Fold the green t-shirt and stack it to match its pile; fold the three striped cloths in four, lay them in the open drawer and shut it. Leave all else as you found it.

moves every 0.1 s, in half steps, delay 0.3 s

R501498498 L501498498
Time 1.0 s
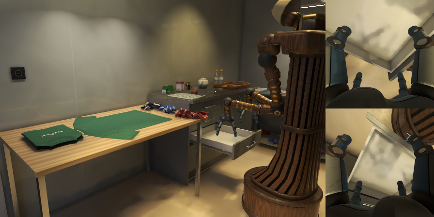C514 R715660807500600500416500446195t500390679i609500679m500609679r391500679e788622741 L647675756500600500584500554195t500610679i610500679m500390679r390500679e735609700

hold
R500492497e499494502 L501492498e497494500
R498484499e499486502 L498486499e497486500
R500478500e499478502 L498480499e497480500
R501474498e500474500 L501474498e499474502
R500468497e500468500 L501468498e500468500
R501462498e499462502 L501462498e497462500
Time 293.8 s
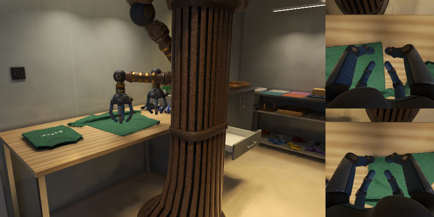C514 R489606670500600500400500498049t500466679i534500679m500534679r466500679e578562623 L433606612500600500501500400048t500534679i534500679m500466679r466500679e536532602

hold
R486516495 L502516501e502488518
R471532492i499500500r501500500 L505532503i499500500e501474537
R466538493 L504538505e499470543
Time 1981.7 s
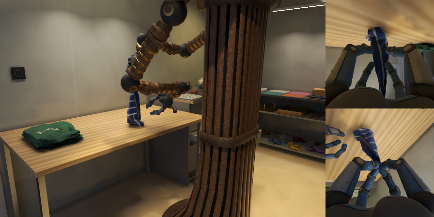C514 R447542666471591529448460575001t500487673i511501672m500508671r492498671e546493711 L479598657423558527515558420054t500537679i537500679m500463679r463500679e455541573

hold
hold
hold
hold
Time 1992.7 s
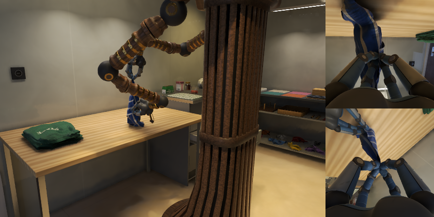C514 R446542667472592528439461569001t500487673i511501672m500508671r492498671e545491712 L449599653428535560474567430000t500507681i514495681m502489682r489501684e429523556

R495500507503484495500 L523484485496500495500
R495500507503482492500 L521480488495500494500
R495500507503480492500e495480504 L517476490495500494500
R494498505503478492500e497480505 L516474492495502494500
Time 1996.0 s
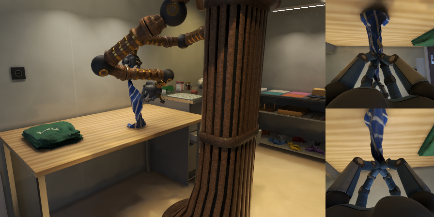C514 R438543675480596519402479506001t500487673i511501672m500508671r492498671e542476715 L466577643441562553485556418000t500507681i514495681m502489682r489501684e422516551

R512490511505476496500i470499477 L519466504495502494500
R512490511507476497500 L519466504495502494500
R510490510508476496500 L518466503493502495500
R509490511506476495500r527502479e507480507 L518468503495500497500
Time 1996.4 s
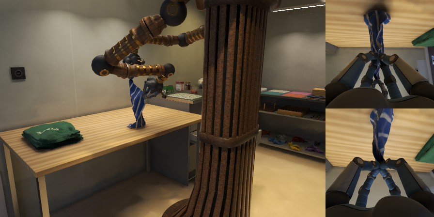C514 R440542677480596520402482489001t500487673i511501672m500508671r492498671e543472716 L470571644444565551486554417000t500507681i514495681m502489682r489501684e422515553

R510490510506476495500e507476507 L518468503496500495500
R510490510505476496500 L518466503496502495500
R510490510505476496500t500521485 L518466503496502495500
R512490511506476495500 L519466504495500494500
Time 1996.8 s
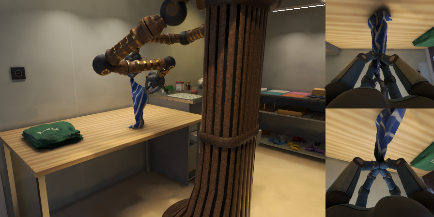C514 R442540680479596521406487468001t500487674i512501672m500508671r492498671e546468718 L474563645448571548488550414000t500507681i514495681m502489682r489501684e423516556

R511490513506476495500 L519466504493500495500e504498522
R512492511505476496500m500473479 L518468503495502497500e505496523
R517494514507476497500 L525474510495502497500e509502529
R523494519508476496500 L529480518498500496500e517504539
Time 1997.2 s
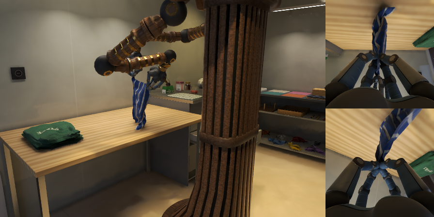C514 R443538682479595521414492450001t500487674i512501672m500508671r492498671e548464720 L478556646452575546490547413000t500507681i514495681m502489682r489501684e424516559

R528494522506478495500 L532484520498498496500e510486549
R529496521506478495500 L532484520497500498500e500462559
R527496521506478495500 L531482522497500498500e496452561
R525498520506478495500 L531482519496500495500e499456556
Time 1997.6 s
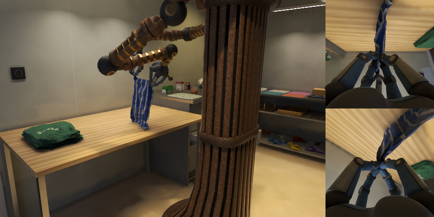C514 R447537686477595522424497435001t500487674i512501673m500508671r492498671e553461722 L482550648455578544490545411000t500507681i514495681m502489682r489501684e427516567

R525496520506476495500 L529482518496500495500e503460551
R526494519506476495500 L529484518495500497500e506466546
R527494521506478495500 L532482518498500496500e510470541
R526496519506478495500 L532482518498500496500e509474539
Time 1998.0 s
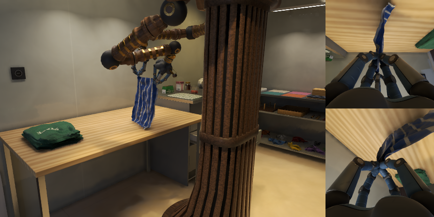C514 R453536692477595523437504422001t500487674i512501673m500508671r492498671e559458725 L489547653457580541492542410000t500507681i514495681m502489682r489501684e427508580

R526498519506478495500 L529484518496502495500e512474535
R525496520506476495500 L529484518496502495500e512464538
R525496520506476495500 L529482518496500495500e508454540
R524496517506478495500 L531482519e507448542
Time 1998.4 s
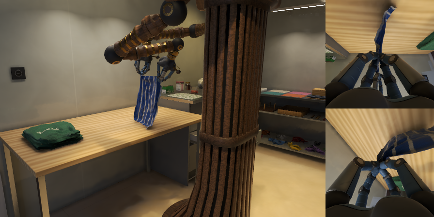C514 R458536697477595523452510413001t500487674i512501673m500508671r492498671e566454727 L496543658460583539493540409000t500507680i514495681m502489682r489501684e430501591

R524496517506478495500 L529482518498500496500e509448539
R525496520506478495500 L529482518496500495500e509446536
R525496520506478495500 L529482518496500495500e512444535
R524496517506476495500 L530482516496502495500e511442533
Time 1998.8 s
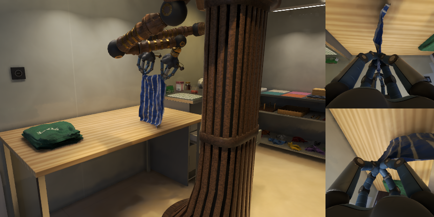C514 R463535701477594523468515407001t500487674i512501673m500508671r492498671e573451729 L502540662462585537494537407000t500507680i514495681m502489682r489501684e433492601

R526494519508476496500 L528482515496502495500e514444529
R523494516507478497500 L526484516496500495500e513446526
R513496509504488498500 L516490509e507466515
hold
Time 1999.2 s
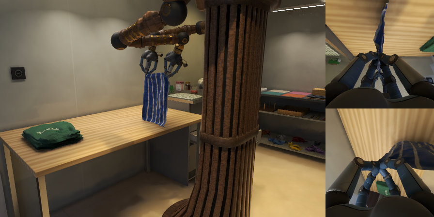C514 R469535707476594523488521403001t500487674i512501673m500508671r492498671e580448730 L510536667465587534495535406000t500507680i514495681m502489682r489501684e436479610

L499498494
hold
hold
hold
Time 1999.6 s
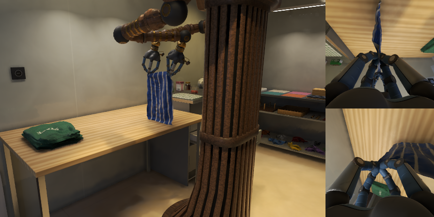C514 R473534710475594524498524403001t500487674i512501673m500508671r492498671e584446731 L513534670466588533496533406000t500507680i514495681m502489682r489501684e438472614

R502498497
R501498496 L501498496
hold
hold
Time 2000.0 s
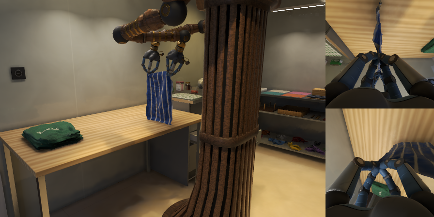C514 R472534710475594524498524403001t500487674i512501673m500508671r492498671e584446731 L513534670467588533496533406000t500507680i514495681m502489682r489501684e438472614

hold
hold
hold
hold
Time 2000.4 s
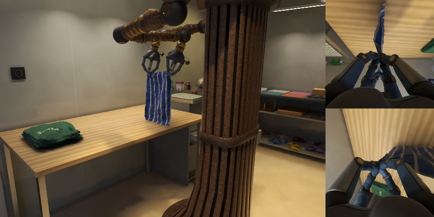C514 R472534710475594524498524403001t500487674i512501673m500508671r492498671e584446731 L513534670467588533496533406000t500507680i514495681m502489682r489501684e438472614

hold
hold
hold
hold
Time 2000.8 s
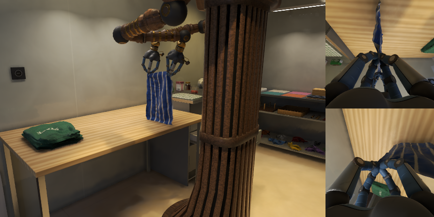C514 R472534710475594524498524403001t500487674i512501673m500508671r492498671e584446731 L513534670467588533496533406000t500507680i514495681m502489682r489501684e438472614

hold
hold
hold
hold
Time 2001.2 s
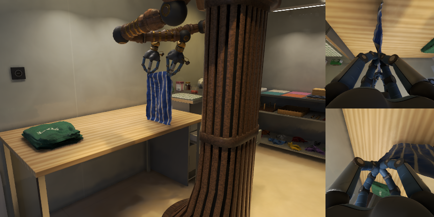C514 R472534710475594524498524403001t500487674i512501673m500508671r492498671e584446731 L513534670467588533496533406000t500507680i514495681m502489682r489501684e438472614

hold
hold
hold
hold
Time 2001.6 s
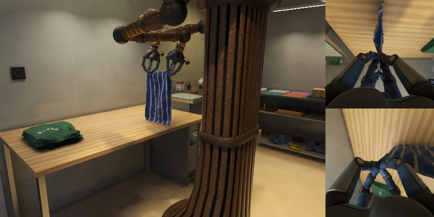C514 R472534710475594524498524403001t500487674i512501673m500508671r492498671e584446731 L513534670467588533496533406000t500507680i514495681m502489682r489501684e438472614

hold
hold
hold
hold
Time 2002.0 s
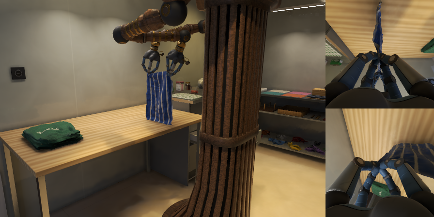C514 R472534710475594524498524403001t500487674i512501673m500508671r492498671e584446731 L513534670467588533496533406000t500507680i514495681m502489682r489501684e438472614

hold
hold
hold
hold
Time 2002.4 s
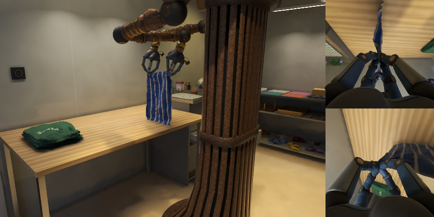C514 R472534710475594524498524403001t500487674i512501673m500508671r492498671e584446731 L513534670467588533496533406000t500507680i514495681m502489682r489501684e438472614

hold
hold
hold
hold
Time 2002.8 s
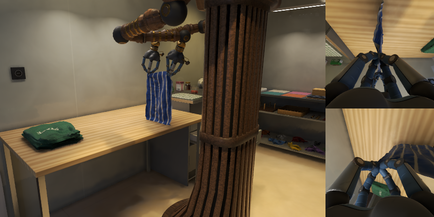C514 R472534710475594524498524403001t500487674i512501673m500508671r492498671e584446731 L513534670467588533496533406000t500507680i514495681m502489682r489501684e438472614

hold
hold
hold
hold
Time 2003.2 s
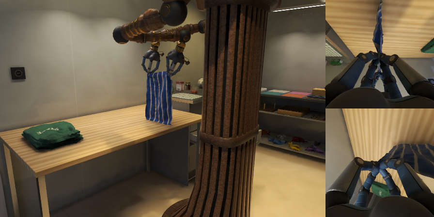C514 R472534710475594524498524403001t500487674i512501673m500508671r492498671e584446731 L513534670467588533496533406000t500507680i514495681m502489682r489501684e438472614

hold
hold
hold
hold
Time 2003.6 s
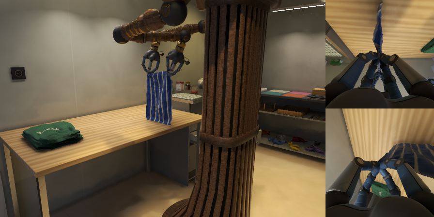C514 R472534710475594524498524403001t500487674i512501673m500508671r492498671e584446731 L513534670467588533496533406000t500507680i514495681m502489682r489501684e438472614

hold
hold
hold
hold
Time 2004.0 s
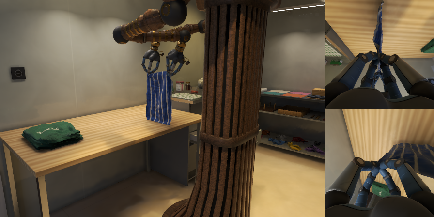C514 R472534710475594524498524403001t500487674i512501673m500508671r492498671e584446731 L513534670467588533496533406000t500507680i514495681m502489682r489501684e438472614

hold
hold
hold
hold
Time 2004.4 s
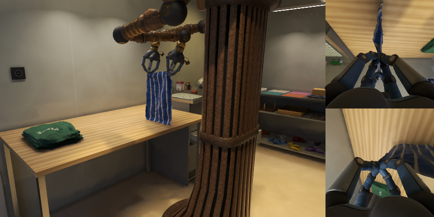C514 R472534710475594524498524403001t500487674i512501673m500508671r492498671e584446731 L513534670467588533496533406000t500507680i514495681m502489682r489501684e438472614

R508500506 L509502504e507490507
R516502512 L518504513e513478516
R521502515500498500500 L520502517e516476519
R520502517 L519502518e519476518
R517502517 L517502517500500500500e517476517
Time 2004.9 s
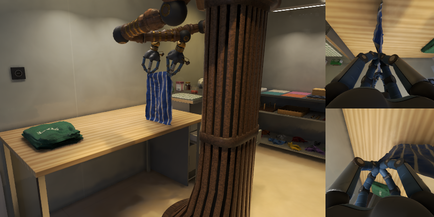C514 R473534710475594524498524403001t500487674i512501673m500508671r492498671e585446731 L514535670467588533496533406000t500507680i514495681m502489682r489501684e439471615

R517504514 L517502514e516476516
R518504513 L517502514e514476515
R518502516 L516502516e517482514
R518502516 L518502516e521492515
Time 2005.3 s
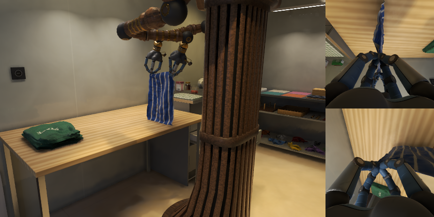C514 R477535715475594524499524403001t500487674i512501673m500508671r492498671e590446731 L518536675466588532496533406000t500507680i514495681m502489682r489501684e444465620

R518502516 L517502514e516498512
R511500508 L510500507
L503498500
hold
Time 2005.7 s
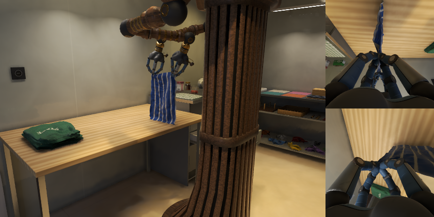C514 R481536718475594524499524403001t500487674i512501673m500508671r492498671e596446732 L521537679466588532496533406000t500507680i514495681m502489682r489501684e448461624

hold
hold
hold
R502498497
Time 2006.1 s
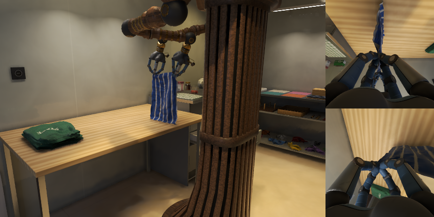C514 R483537720475594524499524403001t500487674i512501673m500508671r492498671e597446732 L523537681466588532496533406000t500507680i514495681m502489682r489501684e449461625

R497502493 L499502494
R490510486498500499500 L490512486498500499500
R482518480498500496500 L482518480498500496500
R479520478498500496500 L479520478498500496500
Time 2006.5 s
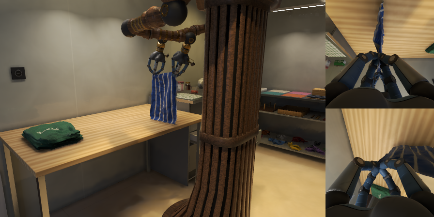C514 R483537720475594524499524403001t500487674i512501673m500508671r492498671e597446732 L523537681467588533496533406000t500507680i514495681m502489682r489501684e449461625

R481520479498500496500 L479520478497500498500
R483520478497500498500 L483520478497500498500
R485520480497500498500 L485520480497500498500
R485520480497500498500 L485520480497500498500e481510482
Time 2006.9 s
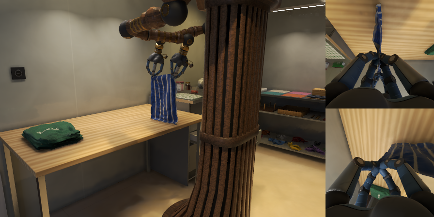C514 R479541717477595522499523403001t500487674i512501673m500508671r492498671e592449732 L520541678468590531496532405000t500507680i514495681m502489682r489501684e445464622

R482520480498500496500 L483520478496500495500e476506478
R481520479498500496500 L481522479496500495500
R482520477495500497500e465516495 L481522479496500495500
R481520479495500497500e465510495 L481520479496500495500
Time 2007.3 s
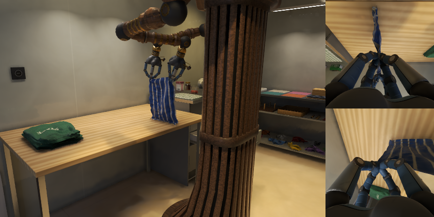C514 R476546713479596520499520402001t500487674i512501673m500508671r492498671e586452731 L516546674470591529497529404000t500507680i514495681m502489682r489501684e441467618

R483520478496500495500e466516493 L483520478495500497500e486512482
R483520478496500495500e467518494 L483520478495500497500
R482520480497500498500e470518494 L483520478496500495500
R482520477497500498500e469520492 L481522479496500495500
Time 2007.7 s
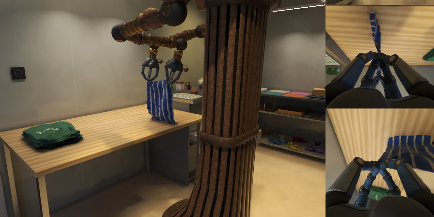C514 R472551709483597517500517401001t500487674i512501673m500508671r492498671e579455730 L512551669474593526498527404000t500507680i514495681m502489682r489501684e436470613

R482520477496500495500e467524491 L481522479496500495500
R482522477496500495500e465524490 L481522479495500497500
R481520479497500498500e470520491 L481520479495500497500
R482520480497500498500e468520490 L482520477496500495500
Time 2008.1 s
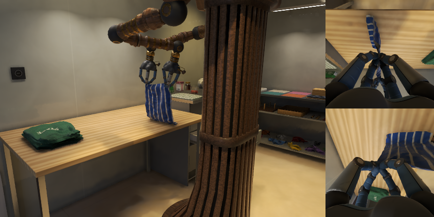C514 R468556705485598514500514401001t500487674i512501673m500508671r492498671e572458729 L508556665477595523499523403000t500507680i514495681m502489682r489501684e432472607

R481518479495500497500e466518488 L482518477498500496500
R479510475 L479512475
R478504472 L478506472498500499500
R476504471501500498500 L476504471
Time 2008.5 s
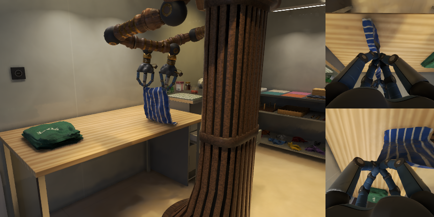C514 R464561701489599511501511401001t500487674i512501673m500508671r492498671e566463727 L504561661480596520499520402000t500507680i514495681m502489682r489501684e427474602

R475502473500500497500 L475502473
R475502473 L475502473
R475502473 L475504473498500499500
R477502474498500499500 L477504474
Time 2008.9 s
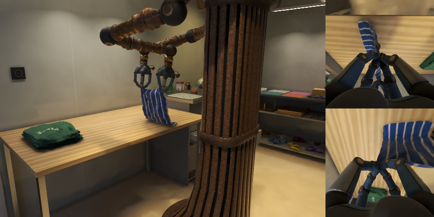C514 R459563695490599509501509400001t500487674i512501673m500508671r492498671e559465725 L499563656481596519500519402000t500507680i514495681m502489682r489501684e423475595

R477504474e467506484 L478504472e479494468
R476504471e466504483 L477504474e479492468
R478502472 L477504474498500499500e480492466
R477502474498500499500 L478504472
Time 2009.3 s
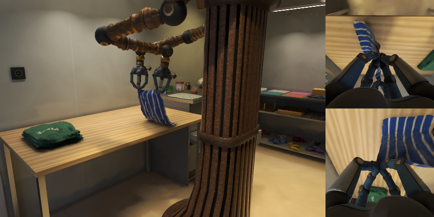C514 R453564690492599508501508400001t500487674i512501673m500508671r492498671e552467722 L494564650482597518500518402000t500507680i514495681m502489682r489501684e418475588

R477504474 L477504474
R478504472 L477504474
R477502474500500500500 L477504474498500499500
R477502474498500499500 L477504474
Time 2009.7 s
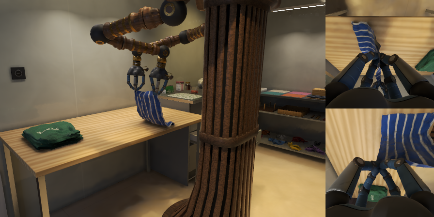C514 R447565684493599507501508400001t500487674i512501673m500508671r492498671e545467718 L488566644482597518500518402000t500507680i514495681m502489682r489501684e414474581

R482502480 L482502477
R492500487 L492500487
hold
hold
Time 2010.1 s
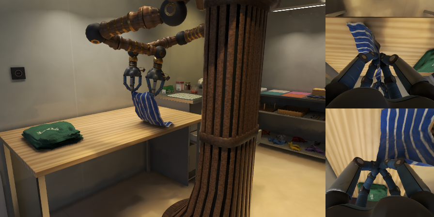C514 R442567678494600506501507400001t500487674i512501673m500508671r492498671e539470714 L483567639483597517500517401000t500507680i514495681m502489682r489501684e410473572

hold
hold
hold
L502498501
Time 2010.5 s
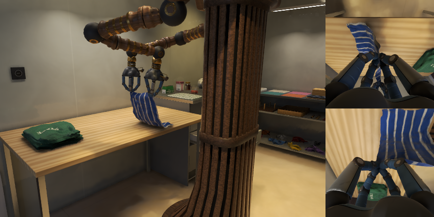C514 R441567677494600506501506400001t500487674i512501673m500508671r492498671e538470713 L481567637483597517500517401000t500507680i514495681m502489682r489501684e410473570

hold
hold
hold
hold
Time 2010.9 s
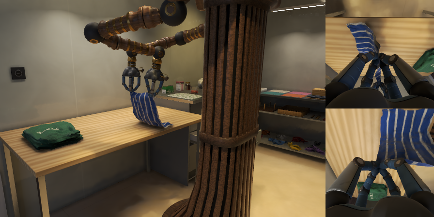C514 R441567677494600506501506400001t500487674i512501673m500508671r492498671e538470713 L481567637483597517500517401000t500507680i514495681m502489682r489501684e410473571

hold
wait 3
R503516500498500499500e492508494 L503516500e500504500
R501532498e490518490 L501534498498500499500e503514500
R501538498497498498500e491526489 L501538498e502522497
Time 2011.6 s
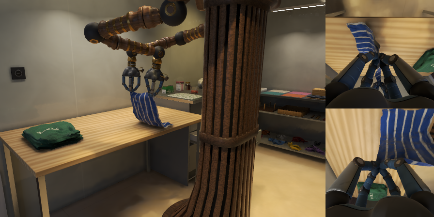C514 R441567677494600506501506400001t500487674i512501673m500508671r492498671e538470713 L481567638483597517500517401000t500507680i514495681m502489682r489501684e410473571

R501538498e491526489 L501538498498500499500e502522497
R502538501498500499500 L502538497500500497500e503520495
R503536500498500499500 L501536498500500497500
R501536498497500498500 L501536498498500499500
